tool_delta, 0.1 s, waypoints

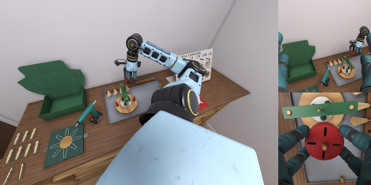R -64 395 452, -20 98 -6, -30 -1 95, 39, tips 19 -28 131, 19 27 131, -19 28 131, -19 -28 131. L -326 -30 -61, -2 7 100, 100 1 2, 112, tips 19 66 131, 19 -66 131, -19 -66 131, -19 66 131. Base. Head -63 49. Camera 655, 0 76 65, 100 0 0

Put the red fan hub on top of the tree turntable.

R514495494504501488486t500507499i500489498m500488497r500512497 L500500500500500500500 B501500500 E501499
